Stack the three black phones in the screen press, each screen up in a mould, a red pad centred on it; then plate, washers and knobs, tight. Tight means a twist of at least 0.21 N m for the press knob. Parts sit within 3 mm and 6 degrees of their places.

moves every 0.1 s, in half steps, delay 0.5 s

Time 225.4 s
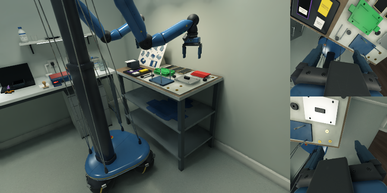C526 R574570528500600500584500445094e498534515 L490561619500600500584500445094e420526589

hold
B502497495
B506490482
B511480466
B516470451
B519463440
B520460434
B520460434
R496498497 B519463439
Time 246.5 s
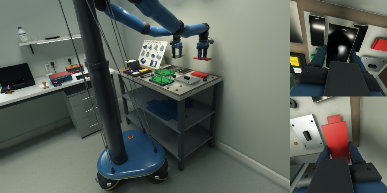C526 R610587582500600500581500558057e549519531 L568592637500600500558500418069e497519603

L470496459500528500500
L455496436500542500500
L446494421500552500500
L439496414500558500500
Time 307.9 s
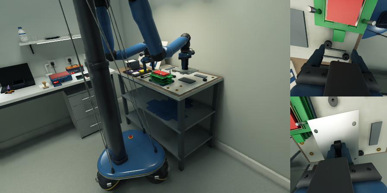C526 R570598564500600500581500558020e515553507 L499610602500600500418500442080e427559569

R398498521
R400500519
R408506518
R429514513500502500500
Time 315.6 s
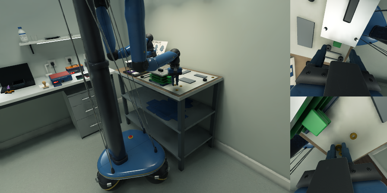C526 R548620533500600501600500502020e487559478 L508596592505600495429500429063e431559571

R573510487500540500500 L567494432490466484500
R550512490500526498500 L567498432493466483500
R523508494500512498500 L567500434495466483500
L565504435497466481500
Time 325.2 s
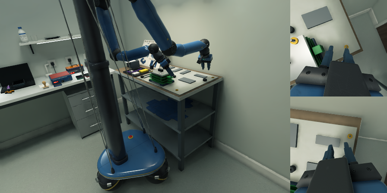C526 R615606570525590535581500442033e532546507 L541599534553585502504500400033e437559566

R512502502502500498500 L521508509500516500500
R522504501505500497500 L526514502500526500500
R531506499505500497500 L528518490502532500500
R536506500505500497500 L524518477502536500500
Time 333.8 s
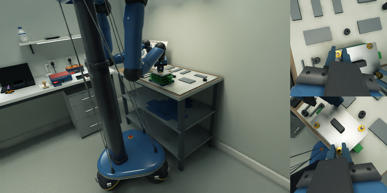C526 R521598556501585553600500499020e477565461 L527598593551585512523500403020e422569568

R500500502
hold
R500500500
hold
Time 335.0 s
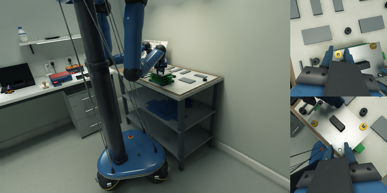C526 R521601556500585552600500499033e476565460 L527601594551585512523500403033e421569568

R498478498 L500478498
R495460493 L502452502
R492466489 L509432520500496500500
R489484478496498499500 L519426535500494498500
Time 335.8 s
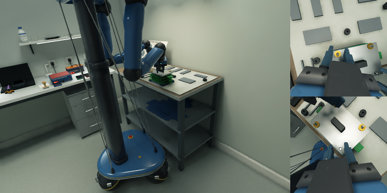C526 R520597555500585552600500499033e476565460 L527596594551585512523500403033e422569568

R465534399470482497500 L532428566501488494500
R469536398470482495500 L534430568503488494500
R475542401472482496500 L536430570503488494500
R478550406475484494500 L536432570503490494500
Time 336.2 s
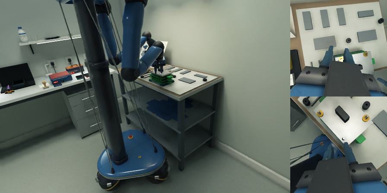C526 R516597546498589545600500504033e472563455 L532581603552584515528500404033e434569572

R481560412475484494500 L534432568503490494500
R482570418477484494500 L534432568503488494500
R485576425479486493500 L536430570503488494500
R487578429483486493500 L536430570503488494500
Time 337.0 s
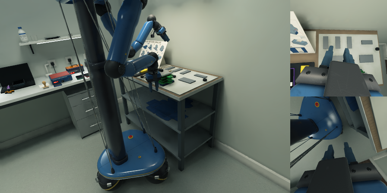C526 R504618504498600506595500530033e458550437 L547550633555579527543500410033e464559590

R483552465498490498500 L518450537503494496500
R490524484 L509476518
R493512493 L503488509500498498500
R493512493 L503488507
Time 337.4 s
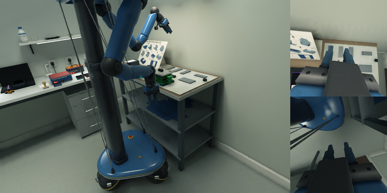C526 R500636490502600495591500541033e456546433 L555534648555577533551500414033e477549600

R493512493 L503486507
R493512493 L503488507502498500500
R493512493 L505488507
R493512493e533500485 L505488507
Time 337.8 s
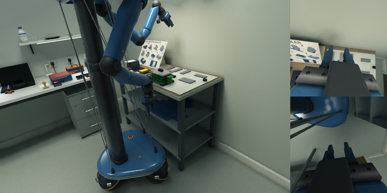C526 R496648482504600493588500548033e457545431 L559524657555575536555500416033e483541607

R493512493500500500500e547502481 L503486507
R495514493e524502492 L503488507500498498500
R495512493e448500524 L503488509
R493512493502500500500e389500562 L503488509
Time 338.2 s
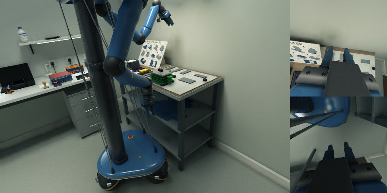C526 R495651481504600494588500548033e461545428 L559521658555574538556500417033e485539608

R485518490e394500573 L500484510
R469542477502500500500 L502476512500498500500
R457566461504500503500 L506472513
R451572454505500505500 L509480507502498498500
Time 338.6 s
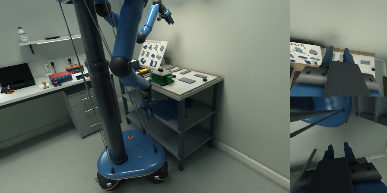C526 R494654479504600494588500548033e468545425 L561518660555574538557500418033e486537609

R452566454507500505500
R461548466506500503500 L500500498500500500500
R471528477504500501500
R483512489502500500500
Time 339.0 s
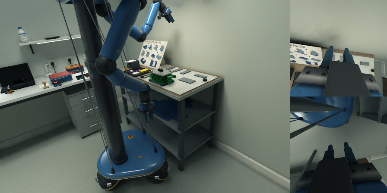C526 R490660476503600495588500547033e449545437 L561515662555574539557500418033e488534611

hold
hold
hold
hold
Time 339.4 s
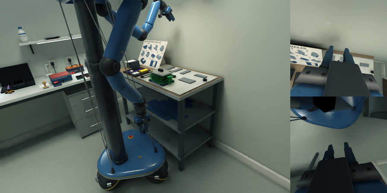C526 R480674467500600499588500548033e454546435 L563512663555573540558500419033e489532612

hold
R500502500 L498500500
R500508500e502510498 L500508500e500508500
R500518500e500520498 L500518500e502520500
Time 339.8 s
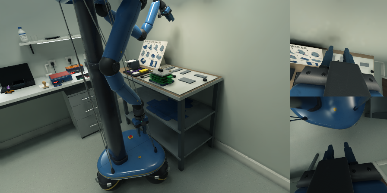C526 R478675465500600500588500548033e454546435 L562512663555573540558500419033e489532612

R500526500e498528498 L500528500e502528500
R500534500e498534500 L500534500e500534500
R500542500e502542502 L500542500e498542498
R500550500e505546505 L500550500e496546497
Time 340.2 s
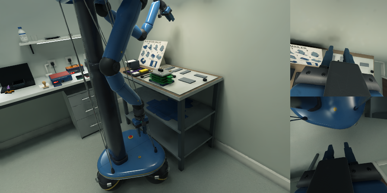C526 R478676465500600500588500548033e454547435 L562512663555573540558500419033e489532612

R500548500e503546505 L500548500e496546497
R500542502e500542500 L500542500e500542500
R500542500e500542500 L500540500e500542500
R500542500e502542500 L500542500e500542500
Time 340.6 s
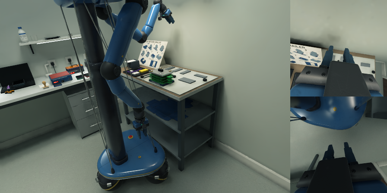C526 R478682465500600500588500548033e454552435 L562518663555573540558500419033e489538612

R500538500e500540498 L500540500e500540500
R500538500e500540498 L500538500e500540500
R500538500e500540498 L500538500e502540500
R500540500e500542500 L500540500e500542500
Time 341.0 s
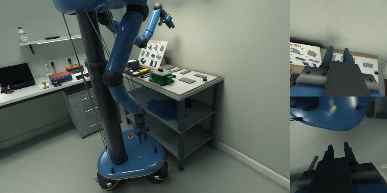C526 R478692465500600500588500548033e455562436 L562529663555573540558500419033e488548611

R500542500e500542502 L500542500e500542500
R500542500e500542500 L498540500e500542500
R500540500e500542500 L498540500e500542500
R500542500e500542500 L500542500e500542500
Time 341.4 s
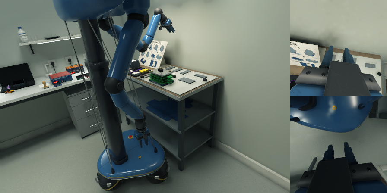C526 R478701465500600500588500548033e455572436 L562538663555573540558500419033e488557611

R500542500e500542500 L500544500e500542500
R500538500e498540498 L500540500e502540500
R500540500e500540500 L500540500e500540500
R500542500e502542502 L500540500e500540500
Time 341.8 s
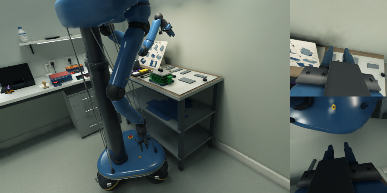C526 R478709465500600500588500548033e455581436 L562546663555573540558500419033e488566611

R500540500e500540500 L500538500e500540500
R500538500e498540498 L500538500e502540500
R500540500e498540498 L500540500e500542500
R500542500e500542500 L500542500e500542500
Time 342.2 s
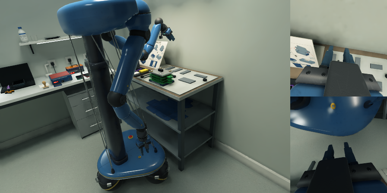C526 R478719465500600500588500548033e455590436 L562556663555573540558500419033e488576611

R500540500e500540500 L500540500e500540500
R500536500e498538498 L498536500e502538500
R500528500e495532493 L498528500e506534503
R500518500e495522493 L500518500e504522503
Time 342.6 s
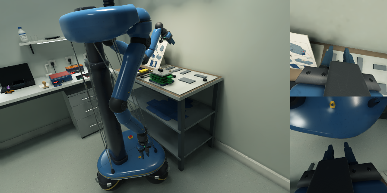C526 R478729465500600500588500548033e455599436 L562565663555573540558500419033e488585611

R500508500e498510498 L500508500
hold
hold
R491510517508500503500
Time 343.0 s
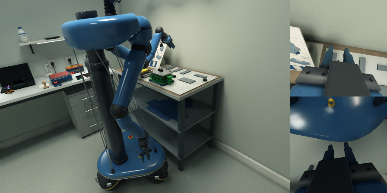C526 R478737465500600500588500548033e455608436 L562574663555573540558500419033e488593611

R481518533517500509500
R472522548524500514500
R466522560530500517500
R464520563531500519500
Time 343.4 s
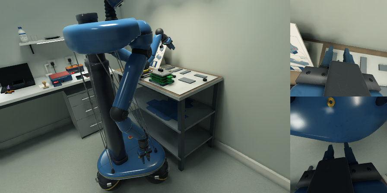C526 R478740465500600500588500548033e454611435 L562577663555573540558500419033e489596612

R466516562531500519500
R466510560532500517500
R469506556532500517500
R477502545526500514500
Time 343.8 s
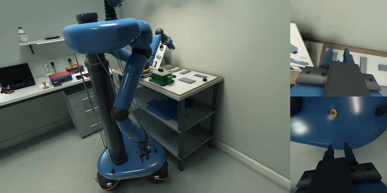C526 R474743472494599511588500548033e455613438 L562577663555573540558500419033e489596612

R485498530517500509500
R492498515509500505500
hold
hold
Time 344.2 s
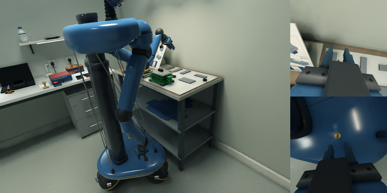C526 R467747485482593533588500548033e459618443 L562577663555573540558500419033e489596612

hold
R497506504
R495514505
R495518505
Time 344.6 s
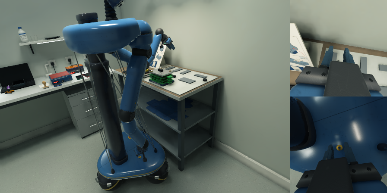C526 R463747492476585546588500547033e462621446 L562577663555573540558500419033e489596612

R495520505
R497518504
R500512500
R500508500
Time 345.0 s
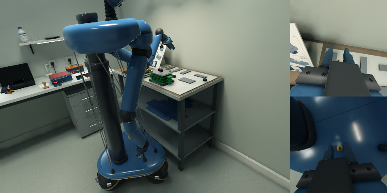C526 R463747493475585546588500547033e462621446 L562577663555573540558500419033e489596612

R500506500
hold
R500500500
hold
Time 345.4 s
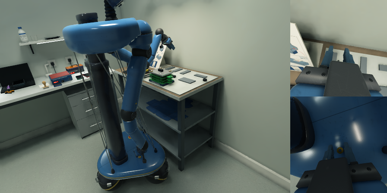C526 R462751494475585546588500547033e464624452 L562577663555573540558500419033e489597612

hold
R500500500500500500497
R500500500500500500496
hold
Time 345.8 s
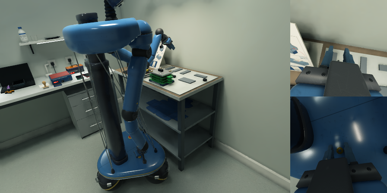C526 R462753494475585546588500547033e465625453 L562577663555573540558500419033e489597612

hold
R500500500500500500497
hold
R500500500500500500497
hold
R500500500500500500497
hold
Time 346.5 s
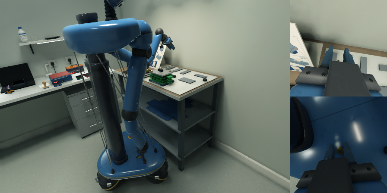C526 R462753494475585546588500547029e465625453 L562577663555573540558500419033e489597612

R500500500500500500497
hold
R500500500500500500497
hold
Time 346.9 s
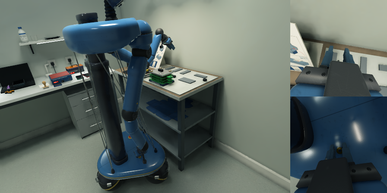C526 R462753494475585546588500547023e465625453 L562577663555573540558500419033e489597612

hold
hold
R500478500500500500531
R503460496498500498500
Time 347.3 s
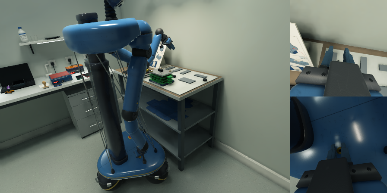C526 R462753494475585546588500547018e465625453 L562577663555573540558500419033e489597612

R509466481491500495500
R517478468485500492500
R527488454478498488500
R535492443470498485500
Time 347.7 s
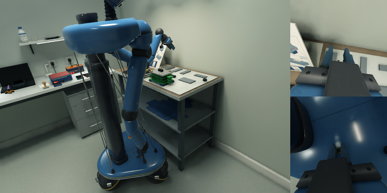C526 R462753494475585546588500547015e465625453 L562577663555573540558500419033e489597612

R538490437468500483500
R536486437469502481500
R534484438469500481500
R534482440470500483500
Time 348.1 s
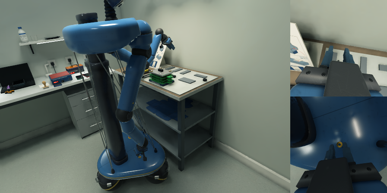C526 R465746488479590538588500548033e459619445 L562577663555573540558500419033e489597612

R528484452476500486500
R520490465483500489500
R509496481491502495500
R501498492
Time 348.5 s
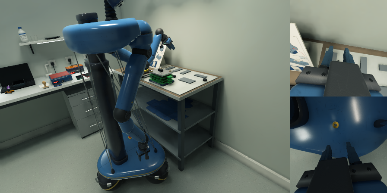C526 R472743477489598519588500548046e457614438 L562577663555573540558500419033e489597612

R500500498498500500500
R500500500
hold
hold
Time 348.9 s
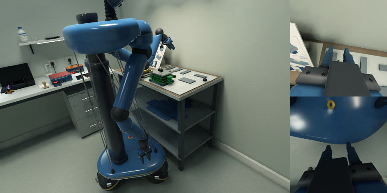C526 R478740466500600501588500548046e455611435 L562577663555573540558500419033e489597612

R498494500 L500494500
R498486500e498486500 L500486500e500486500
R500478500e502476502 L500478500e498476498
R502470500e504468503 L500470500e498468498
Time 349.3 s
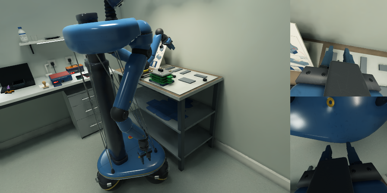C526 R478740466500600500588500548046e455611435 L562577663555573540558500419033e489597612

R500462500e502462500 L500462498e500462500
R500454500e498456498 L500452498e502456500
R500446500e495452495 L500446500e504452503
R500448500e495452495 L500448500e504452503
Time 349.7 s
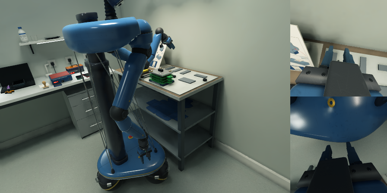C526 R478738465500600500588500548046e454610435 L562574663555573540558500419033e489595612

R500458500e498458500 L498456500e500458500
R500462500e500460500 L498462500e500462500
R500462500e502462500 L500464500e498462500
R500460500e500460500 L500460500e500460500
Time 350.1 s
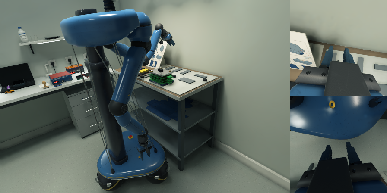C526 R478728466500600500588500548046e454601435 L562565663555573540558500419033e489587612

R500458502e498458500 L500458500e500458500
R500460500e500460500 L500458500e500460500
R500462500e502462500 L500462500e500462500
R500462500e502462500 L500464500e498462500
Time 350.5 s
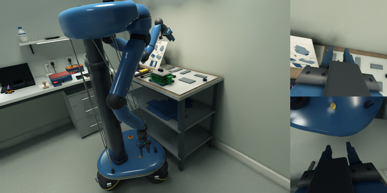C526 R478719465500600500588500548046e453592434 L562555663555573540558500419033e490577612

R500460500e500460500 L500460500e500460500
R500460500e500460500 L500460500e500460500
R500460500e500460500 L500458500e500460500
R500460500e500460502 L500460500e500460500
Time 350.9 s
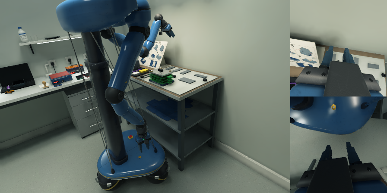C526 R478711465500600500588500548046e453583434 L562547663555573540558500419033e490568612

R500460500e500460500 L500460500e500460500
R500460500e500460500 L500460500e500460500
R500460500e500460500 L500460500e500460500
R500460500e500460500 L498460500e500460500
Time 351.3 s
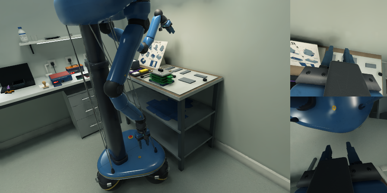C526 R478701466500600500588500548046e454574434 L562538663555573540558500419033e490559612

R500460500e500460500 L498460500e500460500
R500460500e500460500 L500460500e500460500
R500462500e500460500 L500460500e500460500
R500460500e500460500 L500460500e500460500
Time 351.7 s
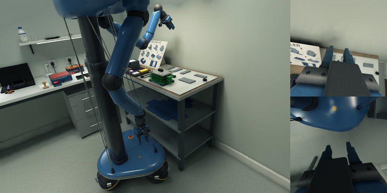C526 R478692466500600500588500548046e454565434 L562529663555573540558500419033e490550612

R500462500e502462502 L500464500e498462498
R500470500e505466507 L500470500e494466497
R500480500e505476507 L500480500e496476497
R500490500 L500488500
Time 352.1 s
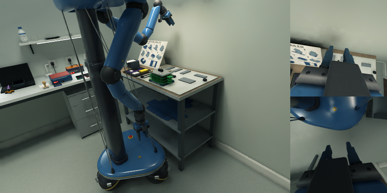C526 R478683466500600500588500548046e454556434 L562520663555573540558500419033e490542612

L500496500
hold
hold
hold
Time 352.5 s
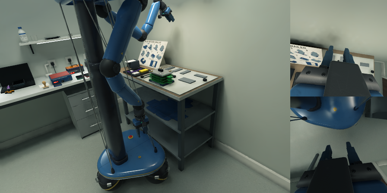C526 R478676466500600500588500548046e454548435 L562513663555573540558500419033e489533612

R513482510498500498500
R529466525496500497500
R543448537494500497500
R552434544494500497500
R551426546494502497500
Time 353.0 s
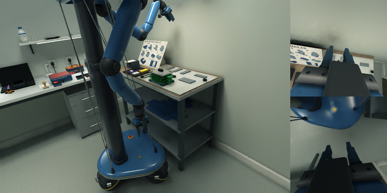C526 R478675466500600500588500548046e454547435 L562512663555573540558500419033e489532612

R548424544494502497500
R541426539496504497500e518498487
R533432537496506497500
R530432539498508500500
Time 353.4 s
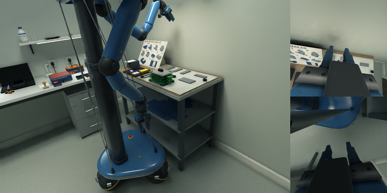C526 R484669470502600497588500548046e453546435 L562512663555573540558500419033e489532612

R531424545502512502500
R530420551504516503500
R533422560506518501500
R537426564508520501500
